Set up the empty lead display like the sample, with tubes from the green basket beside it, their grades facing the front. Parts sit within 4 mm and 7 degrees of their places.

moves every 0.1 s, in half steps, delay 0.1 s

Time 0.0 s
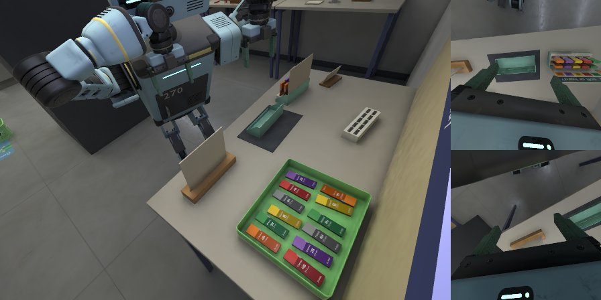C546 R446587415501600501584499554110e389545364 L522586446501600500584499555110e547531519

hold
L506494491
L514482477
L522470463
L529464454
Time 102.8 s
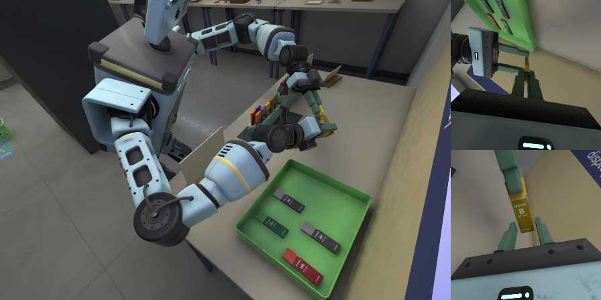C546 R564609366585534540548418469038e455599298 L561602380522546414585534540008e514570495

R476492489500500500497 L513504506
R471500469492494506500 L500504523506506493500
R471514447481486516500 L479498546514514487500
R473522431476480520500 L467494562519518482500
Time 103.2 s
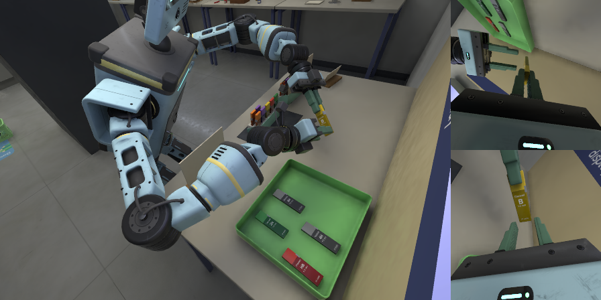C546 R559610359581541541553419476035e449594295 L560602385520550416588528538008e514570500

R468528419470476525500 L461496570522522479500
R464530412468474529500 L455496575525526478500
R461530407465472530500 L452494578525528476500e482472568
R460532400463470531500 L447494583527530476500e479468563
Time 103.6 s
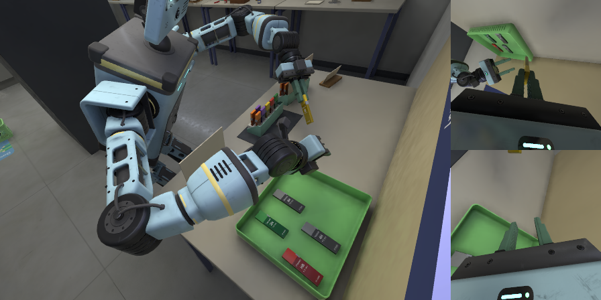C546 R550616337560569541572431510035e444589292 L549601403514562423598504522008e511565514

R457532396463468531500 L444496585528530474500e475468564
R457532391463468531500 L444496585528530474500e471468561
R457532389462470533500 L442496584530530475500
R459532390462472533500 L440496583530530475500
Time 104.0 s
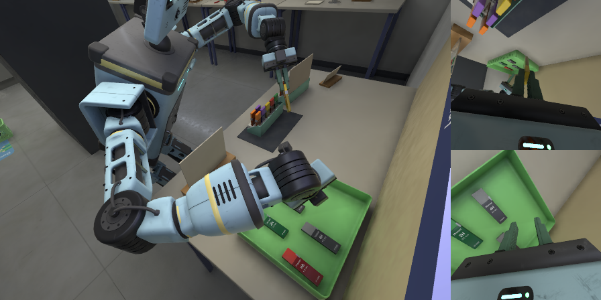C546 R542622317536588532579453539035e446587293 L538600419512574433599485502008e505558527

R459530390460470533500 L440496583530530475500
R460530388460470533500 L439498583528530474500e461476554
R462528393463472531500 L441506573528530474500e463476546
R465526400464476528500 L448518563528530474500
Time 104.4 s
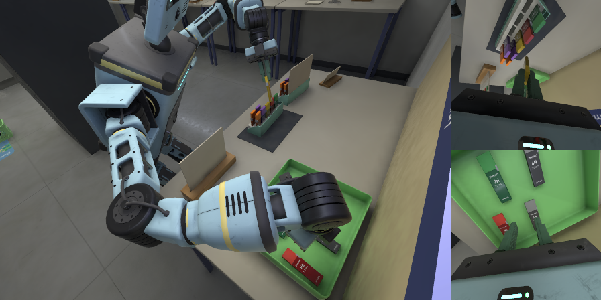C546 R532629291506599509574490567035e452585296 L524600438515585449590467472008e496553539

R477516430474484518500 L465536536525526478500
R492508469487492509500 L484552504519520484500
L495560486516516488500
L498556483513512489500e520496464
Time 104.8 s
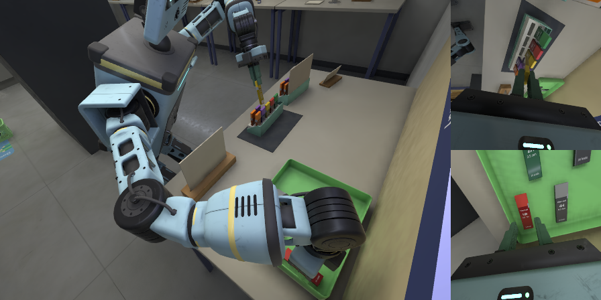C546 R530631284500600500570500571035e454584297 L521611439519589459581462455008e497553538

L499536489508508492500e513498474
L499514496e505500489
hold
hold
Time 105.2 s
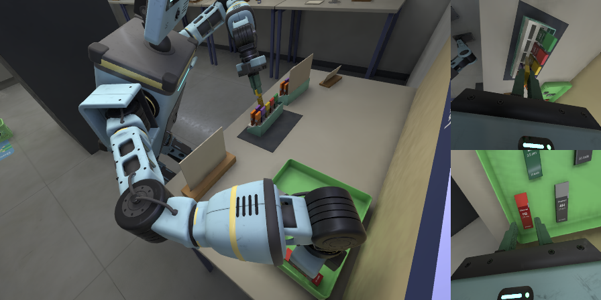C546 R530631284500600500570500571035e454584297 L520615438520590460578461452008e499553535

hold
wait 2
R499510498489500510500 L500508500
R499520496480500520500 L499516502500502500500
R501532498480500520500 L499518502
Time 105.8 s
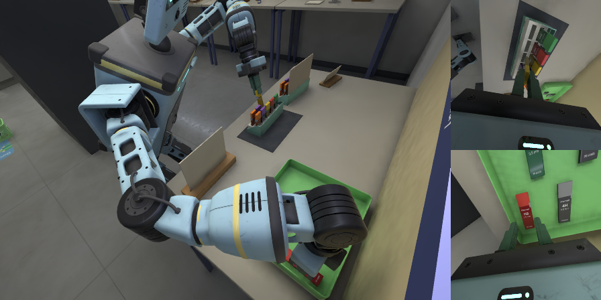C546 R530633283491599491570513571035e457585298 L520617438520590460578461451008e499554535

R500542500486500513500e520506511 L499514502
R498546499494500507500e509510506 L499506504
R501540498e505510503 L499500504501500502500
R500530500 L505500495514502510500
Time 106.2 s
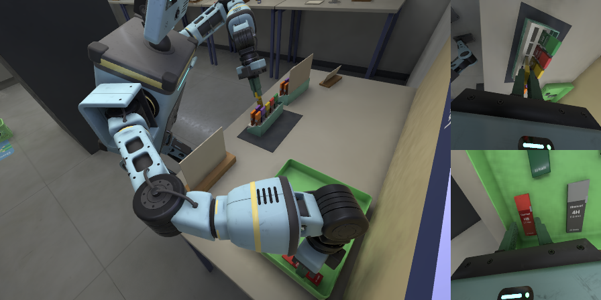C546 R530642283487598487569519570035e460587300 L520618438518590461579463451008e500555535

R502516501501500498500 L512500485527504515500
R500508500506500493500 L513504474535506518500
R500506500511500490500 L512512472535506516500
R500506500514500487500 L509520475534504511500
